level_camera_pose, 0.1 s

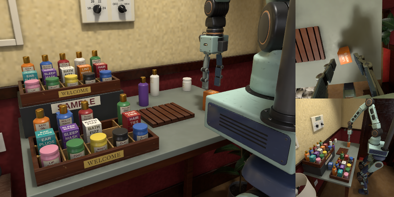R 248 271 950, 0 100 0, 81 0 59, 60. Base. Camera 1192, -1 33 94, 100 2 0
R562568488500600500581500559060 B500500500

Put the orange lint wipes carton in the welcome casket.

R562569488500600500581500559060
